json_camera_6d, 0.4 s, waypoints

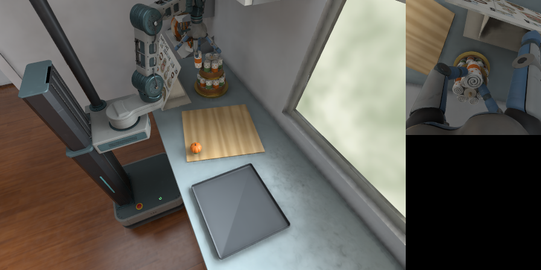R -28 -463 1122, 1 63 78, 14 -77 62, 39, tips 0 -29 158, 121 0 141, 0 29 157, -120 0 142. Base. Camera 1683, -2 -63 -78
{"arm": {"position": [-0.028, -0.463, 1.122], "rotation": [-0.990, -0.100, 0.100, 0.141, -0.770, 0.623], "gripper": 0.039, "thumb": [0.000, -0.029, 0.158], "index": [0.121, 0.000, 0.141], "middle": [0.000, 0.029, 0.157], "ring": [-0.120, 0.000, 0.142]}, "base": [0.000, 0.000, 0.000]}

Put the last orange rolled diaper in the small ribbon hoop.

{"arm": {"position": [-0.010, -0.504, 1.159], "rotation": [-0.990, -0.098, 0.101, 0.140, -0.775, 0.616], "gripper": 0.024, "thumb": [0.000, -0.027, 0.157], "index": [0.121, 0.000, 0.141], "middle": [0.000, 0.026, 0.157], "ring": [-0.119, 0.000, 0.142]}, "base": [0.000, 0.000, 0.000]}
